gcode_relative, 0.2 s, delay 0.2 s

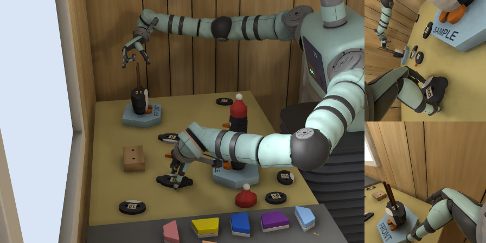R 674 -345 150, -21 71 -67, 96 28 0, 54, tips 13 -6 104, 13 85 105, 5 36 62. L 574 206 13, 34 2 -94, -5 100 0, 36, tips 13 -6 105, 13 -72 105, 5 -37 60. Base. Camera 625 1424 805, -6 -89 -45, -100 8 -2

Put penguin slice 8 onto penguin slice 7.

T2 G91 G1 X0.0 Y-1.1 Z11.5 A0.0 B-0.4 C-1.0 S20.6
T2 M100 (middle) 0.0 0.0 -1.7
